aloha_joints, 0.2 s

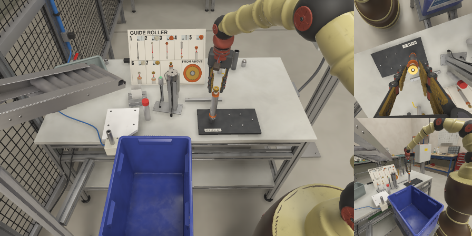R joints 13 25 36 65 1 54 37, 685 -145 236, -1 1 -100, 76 65 0, 33. Torso joints 242. Base. Camera 94 448 976, 55 -36 -75, -56 -83 -1
[0.223, 0.433, 0.631, 1.141, 0.011, 0.941, 0.639, 0.25, 0.242, 0.000, 0.000, 0.000]

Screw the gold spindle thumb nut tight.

[0.224, 0.432, 0.629, 1.144, 0.016, 0.938, 0.116, 0.25, 0.242, 0.000, 0.000, 0.000]
